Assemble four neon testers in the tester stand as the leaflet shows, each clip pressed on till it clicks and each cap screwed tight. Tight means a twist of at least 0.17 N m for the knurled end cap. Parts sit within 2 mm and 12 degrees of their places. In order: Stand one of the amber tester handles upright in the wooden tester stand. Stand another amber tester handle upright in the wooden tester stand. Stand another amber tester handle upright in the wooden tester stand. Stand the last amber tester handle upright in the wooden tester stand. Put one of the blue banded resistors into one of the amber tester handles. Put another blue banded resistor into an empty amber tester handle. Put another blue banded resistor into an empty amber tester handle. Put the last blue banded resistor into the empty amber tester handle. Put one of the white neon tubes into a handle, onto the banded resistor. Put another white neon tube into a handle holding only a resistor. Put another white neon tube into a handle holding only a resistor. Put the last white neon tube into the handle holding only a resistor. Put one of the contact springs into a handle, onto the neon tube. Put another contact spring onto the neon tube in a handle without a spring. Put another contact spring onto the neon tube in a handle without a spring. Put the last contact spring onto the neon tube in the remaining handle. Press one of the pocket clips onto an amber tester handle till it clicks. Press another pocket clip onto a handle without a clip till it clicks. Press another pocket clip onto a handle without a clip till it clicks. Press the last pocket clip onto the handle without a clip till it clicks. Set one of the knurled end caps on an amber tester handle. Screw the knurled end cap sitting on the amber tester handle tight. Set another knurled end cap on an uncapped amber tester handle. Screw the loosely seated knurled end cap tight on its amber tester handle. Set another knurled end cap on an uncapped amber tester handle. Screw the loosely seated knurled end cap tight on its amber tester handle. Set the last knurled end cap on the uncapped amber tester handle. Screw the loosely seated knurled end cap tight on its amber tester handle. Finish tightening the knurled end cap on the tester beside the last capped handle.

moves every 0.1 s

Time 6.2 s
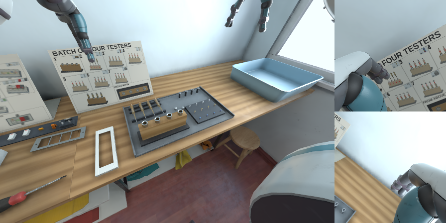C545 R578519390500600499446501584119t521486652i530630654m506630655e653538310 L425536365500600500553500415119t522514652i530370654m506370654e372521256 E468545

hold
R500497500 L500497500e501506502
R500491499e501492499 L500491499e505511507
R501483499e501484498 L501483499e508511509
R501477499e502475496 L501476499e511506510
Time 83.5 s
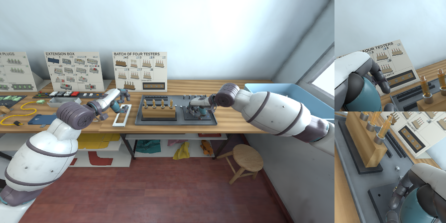C545 R542630366499600500435500576000t524544634i527572636m509554593e648577273 L446603365540580545493551414010t524464633i526420635m509446592e368625232 E500545

Rt500503500i501494500
Rt500504500
Rt500504499
R500499500t500501499i500498499
R500498500t501502498i501496498m500500497
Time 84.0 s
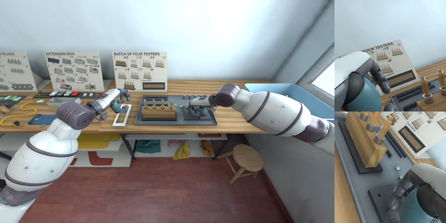C545 R542630366499600500435500576000t524548634i528567637m509554593e648577273 L446603365540580545493551414010t524464633i526420635m509446592e368625232 E500545

R500496500m500499496
R500492500t501503498i501496498m500500496
R500485500m500500496
R499474501
R495463501m500500496e500486508
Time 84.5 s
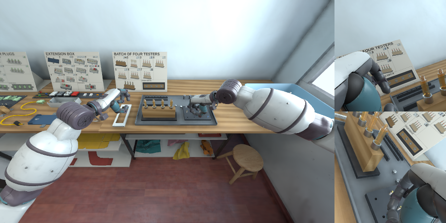C545 R542626366499600500435500576000t524547634i528566636m509554587e648575274 L446603365540580545493551414010t524464633i526420635m509446592e368625232 E500545

R488456501e496484514
R479453502e490486521
R472453503e484489527
R469453503e481488530
R464457503e477489532
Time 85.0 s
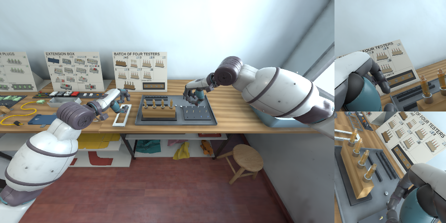C545 R532601367499600500435500576000t524547634i528566636m509554584e643568284 L446603365540580545493551414010t524464633i526420635m509446592e368625232 E500545

R459464503e472491534
R453476503e467495535
R448489503e464500534
R444499503e460504533
R443502503e458505531
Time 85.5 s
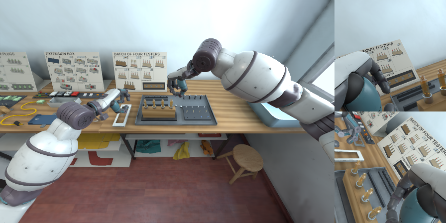C545 R511590369500600500435500576000t524547634i528566636m509554584e626567302 L446603366540580545493551414010t524464633i526420635m509446592e368625232 E500545

R445502502e458505528
R448502502e460504525
R456503502e465503520
R465505502e474503514
R478506501
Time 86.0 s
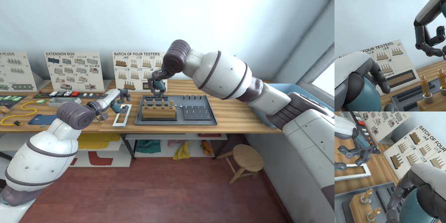C545 R485592370500600499435500576000t524547634i528566636m509554584e607568314 L446603366540580545493551414010t524464633i526420635m509446592e369625232 E500545

R489510500
R497509500
hold
hold
hold
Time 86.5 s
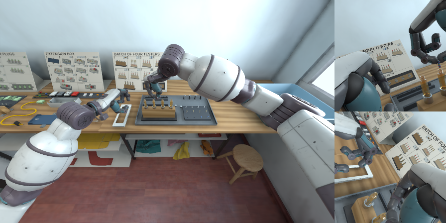C545 R481595370500600500435500576000t524547634i528566636m509554584e604570314 L446603366540580545493551414010t524464633i526420635m509446592e368625232 E500545

R500502500
R500504500500500501500
R500506500
R500506500
R500506500
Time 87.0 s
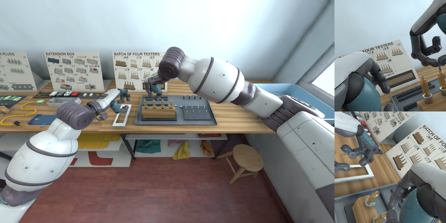C545 R481597370499600500435499576000t524547634i528566636m509554584e605571314 L446603365540580545493551414010t524464633i526420635m509446592e368625231 E500545

R500506500
hold
hold
hold
R500499500i500497499
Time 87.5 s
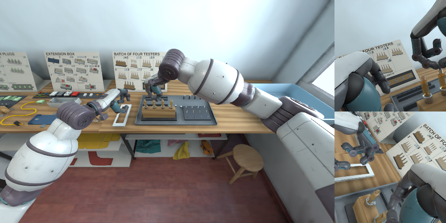C545 R481599370499600500435499576000t524547634i528566636m509554584e605572313 L446603366540580545493551414010t524464633i526420635m509446592e368625232 E500545

R500498500t500501500i500499500
R500497500t500499500i500501500
R500497500
R504493500t500498500i500502500m500500501
R511490500t500495500i499507500m500500505
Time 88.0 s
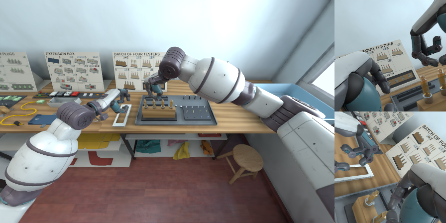C545 R481597370499600500435499576000t524546634i528567636m509554584e605571313 L446603365540580545493551414010t524464633i526420635m509446592e368625231 E500545

R524490499t500492499i499509499m500500507
R535494498t500495499i499507499m500500506
R546496499t500499500m500500504e537494480
R553496499e542492475
R556496498
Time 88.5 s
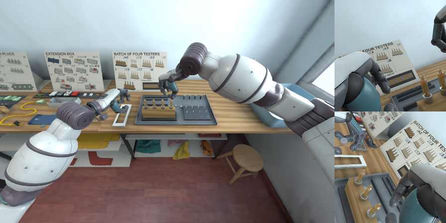C545 R502593369499600500435499576004t524540633i527576635m509554592e620569305 L446603365540580545493551414010t524464633i526420635m509446592e368625231 E500545

R556497497
R556500498
R555506499
R551517499e533498467 L500500500
R547528498e529500467
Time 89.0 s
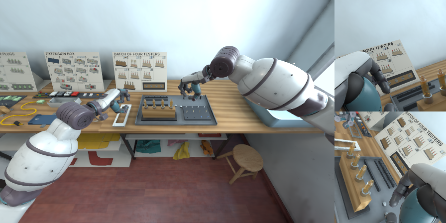C545 R529597369499600500435499576004t524541633i527576635m509554592e639567289 L446603365540580545493551414010t524464633i526420635m509446592e368625231 E500545

R544535498
R542536498
R541538498
R539537498500500499500
R531535498
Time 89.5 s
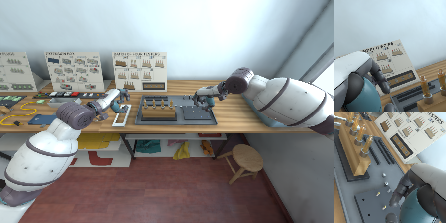C545 R548613368499600500435499576004t524541633i527576635m509554592e651570272 L446603365540580545493551414010t524464633i526420635m509446592e368625231 E500545

R521532499
R510525500
R504516500e502501496
R500508500
hold
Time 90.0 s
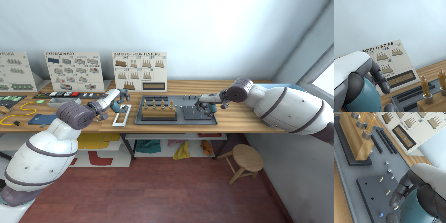C545 R554624368499600500435499576004t524541633i527576635m509554592e653572268 L446603365540580545493551414010t524464633i526420635m509446592e368625231 E500545

hold
hold
R498504498
R497509497
R497512497
R498511498
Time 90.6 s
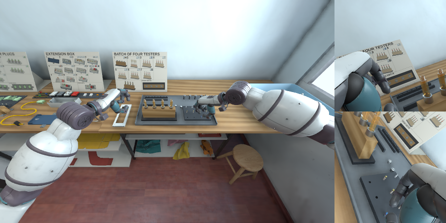C545 R553628367499600500435500576004t524541633i527576635m509554592e653573268 L446603365540580545493551414010t524464633i526420635m509446592e368625231 E500545

R499509499
R499507500
R500504500
hold
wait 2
Rt500505500i500497500
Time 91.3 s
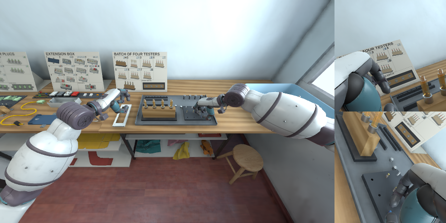C545 R553630366499600500435499576004t524541633i527576635m509554592e653574267 L446603365540580545493551414010t524464633i526420635m509446592e368625231 E500545

Rt500506500i500495500
Ri500495500
Rt500504500i500495500
Rt500503500i501495500
Rt500503500i501495500
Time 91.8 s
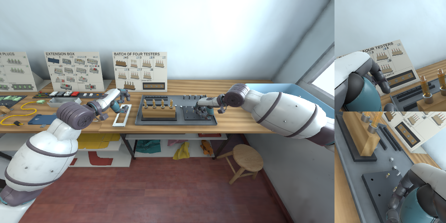C545 R553630366499600500435499576000t524547634i527569636m509554592e653574267 L446603365540580545493551414010t524464633i526420635m509446592e368625231 E500545

Rt500504500
R500499500t500501499i500498499m500500499
R500498500t500502498i500498498m500500496
R500497500t501504498i501496498
R500492500t501504498m500500496
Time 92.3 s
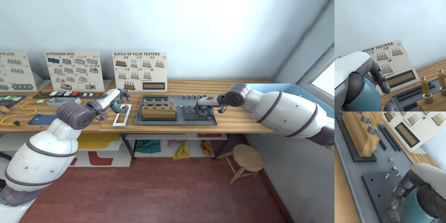C545 R553630366499600500435499576000t524548634i528567636m509554589e653574267 L446603365540580545493551414010t524464633i526420635m509446592e368625231 E500545

R500486500m500500496
R498476500
R495467500m500500497
R487459502e496488514
R475459502e490490522
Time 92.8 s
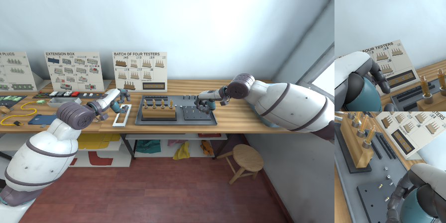C545 R551616367499600500435499576000t524548634i528567636m509554584e653570270 L446603365540580545493551414010t524464633i526420635m509446592e368625232 E500545

R466461502e484493528
R461462503e480495531
R461463503e477495533
R460464503e475494534
R458469502e473494534
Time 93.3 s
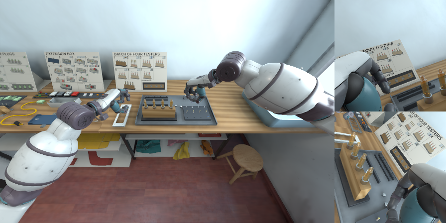C545 R532597368499600500435500576000t524548634i528567636m509554584e643567285 L446603365540580545493551414010t524464633i526420635m509446592e368625232 E500545

R454475503e470495535
R450486503e467499534
R447495504
R448501503
R452503503
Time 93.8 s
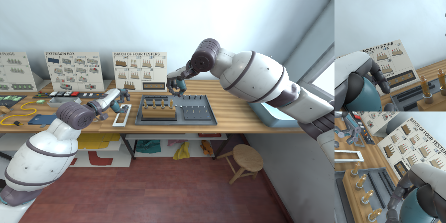C545 R510590369500600500435500576000t524548634i528567636m509554584e625567302 L446603365540580545493551414010t524464633i526420635m509446592e368625232 E500545

R460504502
R470505501
R481507501e487503508
R491510501e495503502
R497509500
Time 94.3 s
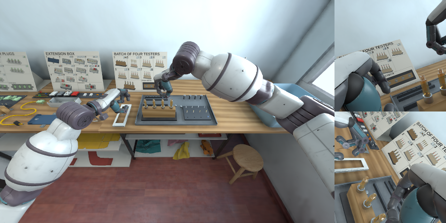C545 R494594370500600500435500576000t524548634i528567636m509554584e615569309 L446603365540580545493551414010t524464633i526420635m509446592e368625232 E500545

R500505500
hold
hold
hold
R500501500
R500503500
